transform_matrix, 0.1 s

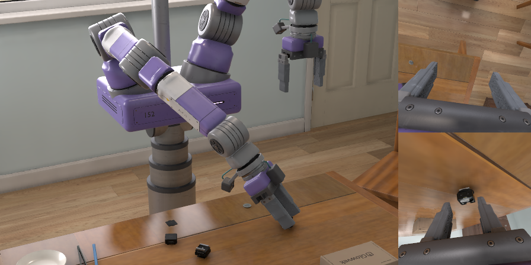R 713 -6 31, 44 45 -78, -70 71 0, 46. L 460 187 244, 0 0 -100, 0 100 0, 94. Camera 1715 -679 691, -85 39 -36, 42 91 -2
right matrix: -0.554 -0.704 0.444 0.713 -0.545 0.710 0.446 -0.006 -0.629 0.004 -0.777 0.031; gripper: 0.046
left matrix: -1.000 0.000 0.000 0.460 0.000 1.000 0.000 0.187 0.000 0.000 -1.000 0.244; gripper: 0.094

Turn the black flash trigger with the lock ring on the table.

right matrix: -0.553 -0.704 0.444 0.713 -0.546 0.710 0.446 -0.006 -0.629 0.004 -0.777 0.034
left matrix: -1.000 0.000 0.000 0.461 0.000 1.000 0.000 0.187 0.000 0.000 -1.000 0.243
